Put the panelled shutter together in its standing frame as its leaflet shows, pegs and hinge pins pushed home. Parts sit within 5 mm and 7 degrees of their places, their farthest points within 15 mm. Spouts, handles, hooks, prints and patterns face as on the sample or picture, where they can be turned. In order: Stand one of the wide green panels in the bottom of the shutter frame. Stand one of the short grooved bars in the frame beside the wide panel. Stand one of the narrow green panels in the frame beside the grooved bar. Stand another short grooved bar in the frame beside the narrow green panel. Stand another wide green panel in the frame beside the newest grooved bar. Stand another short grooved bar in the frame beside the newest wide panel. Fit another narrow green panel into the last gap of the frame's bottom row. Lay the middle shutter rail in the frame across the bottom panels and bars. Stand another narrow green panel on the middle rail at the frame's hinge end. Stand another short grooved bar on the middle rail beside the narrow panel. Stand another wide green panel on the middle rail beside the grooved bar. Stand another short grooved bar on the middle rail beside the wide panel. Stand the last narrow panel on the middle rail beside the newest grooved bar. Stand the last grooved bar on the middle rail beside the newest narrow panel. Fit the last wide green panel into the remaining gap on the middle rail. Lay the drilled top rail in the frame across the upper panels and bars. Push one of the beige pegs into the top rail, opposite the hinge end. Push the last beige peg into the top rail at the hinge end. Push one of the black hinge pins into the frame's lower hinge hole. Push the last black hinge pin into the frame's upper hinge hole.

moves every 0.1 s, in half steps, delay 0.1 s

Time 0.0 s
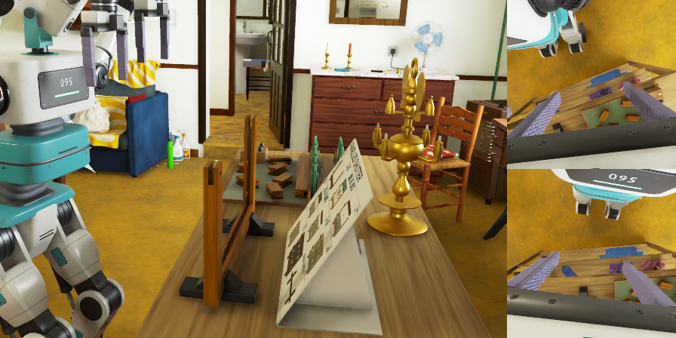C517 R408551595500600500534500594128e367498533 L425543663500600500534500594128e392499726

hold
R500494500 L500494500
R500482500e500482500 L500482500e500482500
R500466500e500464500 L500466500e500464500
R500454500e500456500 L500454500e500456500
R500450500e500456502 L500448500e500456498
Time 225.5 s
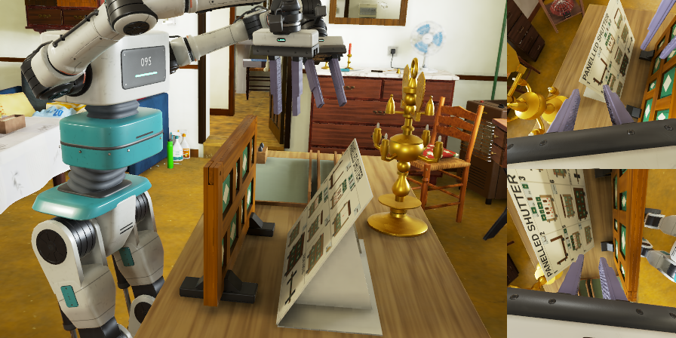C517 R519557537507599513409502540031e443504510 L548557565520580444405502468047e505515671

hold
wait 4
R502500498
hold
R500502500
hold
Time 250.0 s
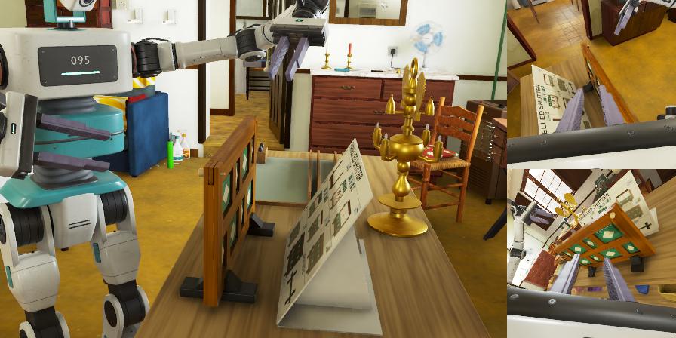C517 R435564478579531552508579439047e334558499 L516541550467562429410500543031e499528654

R457494506467482502500 L525590552500502502500
R457494506469484502500 L527590552500502500500
R457492506469484502500 L527590552498502500500
R457492504467482502500 L527590552
R457492506469482502500 L525588554500502502500
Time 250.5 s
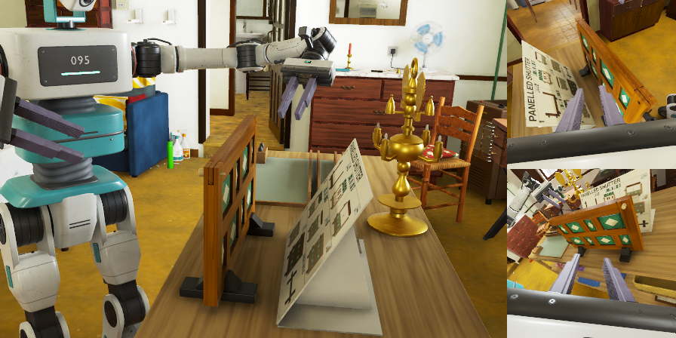C517 R423562479571549551519557420047e328553498 L523566565465560428410500544031e498539668

R457494506469482502500 L525588552500504502500
R457492502467482504500 L527590552
R457492502469482504500 L527590552500502500500
R457492504469484502500 L527590552
R457494504469484502500 L526586550498502500500e496516503
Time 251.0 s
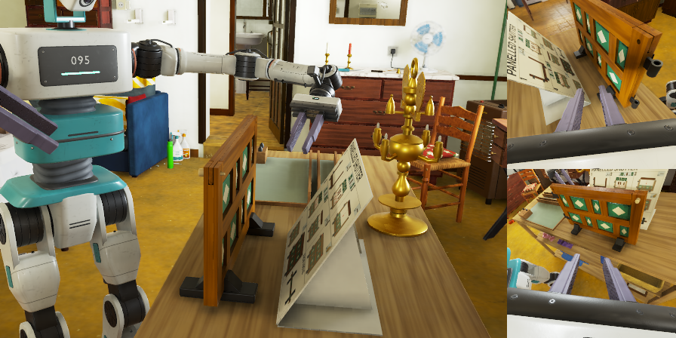C517 R411560480561565545532532411047e322547497 L530590580463559428411500546031e496546674

R457490502467482502500 L524580548
R460490501469482502500 L521568541
R462492501473484503500 L514552530
R467494502475486503500 L510530517
R476494501482490502500 L503514506500502500500
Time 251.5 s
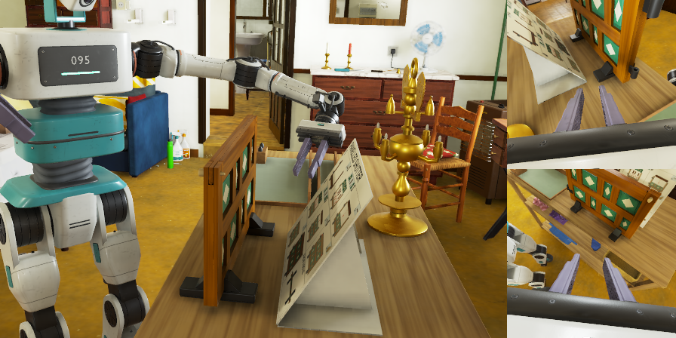C517 R400558481554577533546506411047e314544498 L536609590462558428412500547031e496551673

R486496500490494501500
R494500499
hold
hold
R500500500
B500500503
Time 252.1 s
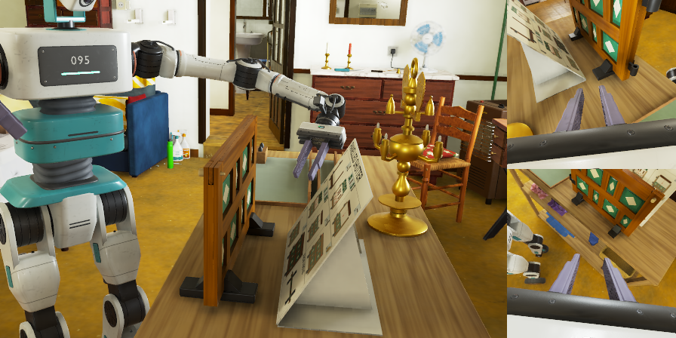C517 R398557481553580530549500413047e311543499 L536610591461558428412500548031e496552672

B500500511
B500500522
L502500502 B500500532
R504500501 B500500542
L500500502 B500500551
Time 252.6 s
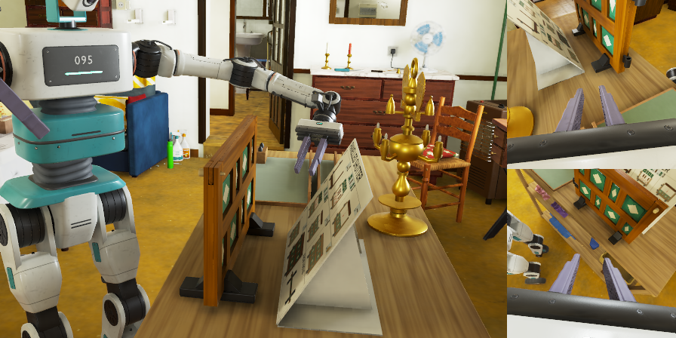C517 R408557484550580534556500417047e319543496 L538609604467558426409500541031e493552680

B500500558
L500500502 B500500564
R500500502 L500500502 B500500570
L500500502500498500500 B500500574
B500500577
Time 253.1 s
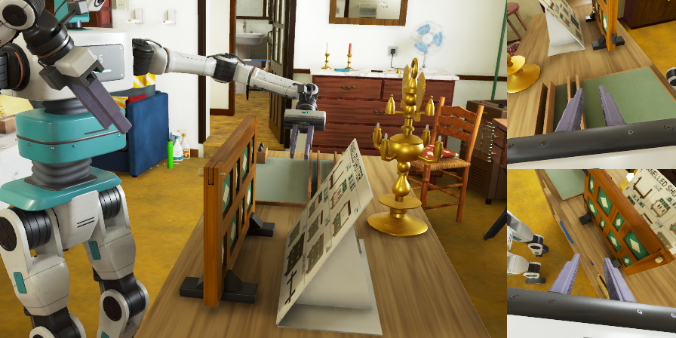C517 R441557498540580545574500433047e349543488 L537609646486558420401501517031e477552707

L500500502 B500500578
R502500500 B500500578
B500500577
B500500574
B500500570
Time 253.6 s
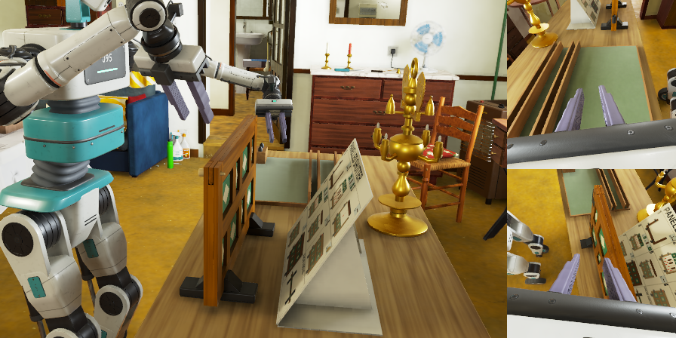C517 R475557525525580555591501458047e390543488 L522609695511558419401501486031e446552736

L500500498 B500500564
R498500498 B500500557
L500500498 B500500550
L500500498 B500500541
B500500532
